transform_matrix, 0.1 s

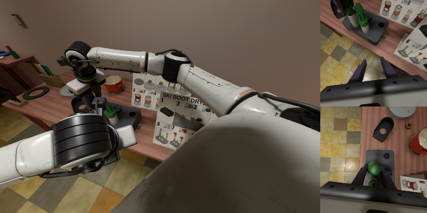R 633 -72 181, 31 13 -94, 38 -93 0, 45. L 359 -63 172, 39 -15 -91, -35 -94 0, 54. Base. Head -42 45. Camera 130 -55 547, 52 -47 -71, -67 -74 0
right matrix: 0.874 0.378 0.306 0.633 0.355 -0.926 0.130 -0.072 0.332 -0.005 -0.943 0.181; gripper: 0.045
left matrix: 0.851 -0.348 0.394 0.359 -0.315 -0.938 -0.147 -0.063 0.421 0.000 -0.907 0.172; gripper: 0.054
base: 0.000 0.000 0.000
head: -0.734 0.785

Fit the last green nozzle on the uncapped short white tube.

right matrix: 0.875 0.377 0.305 0.632 0.354 -0.926 0.129 -0.073 0.331 -0.005 -0.944 0.172; gripper: 0.030
left matrix: 0.851 -0.347 0.394 0.359 -0.315 -0.938 -0.146 -0.063 0.420 0.000 -0.907 0.172
head: -0.733 0.785
